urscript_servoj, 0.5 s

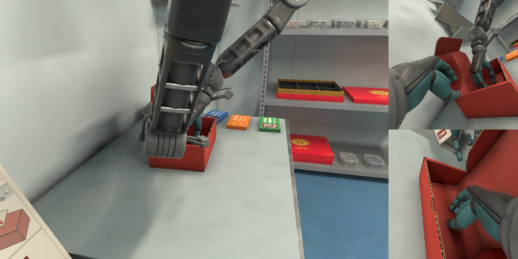R joints -31 -1 -23 79 -155 22 121, 168 -7 875, 0 0 -100, 60 80 0, 26, tips 14 27 124, 23 67 125, 6 67 125, -10 40 66. L joints -11 43 -59 74 3 51 9, 200 137 975, 32 -63 -71, -31 64 -71, 29, tips 15 -25 124, 23 -68 125, 6 -69 125, -10 -40 66. Torso joints 733. Base. Camera -63 823 1254, 23 -91 -35, -97 -25 0
servoj([-0.5430, -0.0144, -0.3945, 1.3804, -2.6975, 0.3806, 2.1145]) # right
rq_move(187) # right
set_thumb([0.014, 0.027, 0.124]) # right
set_index([0.023, 0.067, 0.125]) # right
set_middle([0.006, 0.067, 0.125]) # right
set_ring([-0.010, 0.040, 0.066]) # right
servoj([-0.1938, 0.7501, -1.0262, 1.2851, 0.0470, 0.8913, 0.1554]) # left
rq_move(179) # left
set_thumb([0.015, -0.025, 0.124]) # left
set_index([0.023, -0.068, 0.125]) # left
set_middle([0.006, -0.069, 0.125]) # left
set_ring([-0.010, -0.040, 0.066]) # left
set_torso([0.733])
set_base([0.000, 0.000, 0.0000])

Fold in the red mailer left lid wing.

servoj([-0.5241, 0.0133, -0.4202, 1.3447, -2.6508, 0.3425, 2.0999]) # right
rq_move(163) # right
set_thumb([0.013, 0.018, 0.126]) # right
set_index([0.023, 0.068, 0.125]) # right
servoj([-0.4901, 0.4519, -0.7207, 1.3418, 0.3121, 0.7779, -0.2235]) # left
rq_move(172) # left
set_index([0.024, -0.070, 0.126]) # left
set_middle([0.007, -0.071, 0.126]) # left
set_base([0.000, 0.000, -0.0001])
